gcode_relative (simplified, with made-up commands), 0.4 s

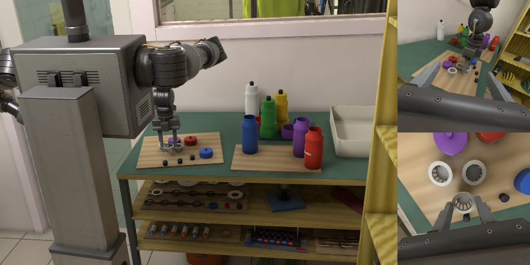R 453 -86 70, 0 0 -100, 18 -98 0, 47. L 379 114 200, 50 -85 -18, -86 -51 -1, 95. Base. Camera -1026 -658 830, 87 26 -41, 25 -97 -7

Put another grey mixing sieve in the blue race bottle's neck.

T1 G91 G1 X20.5 Y-68.7 Z70.2 A0.1 B0.2 C2.5 S44.3
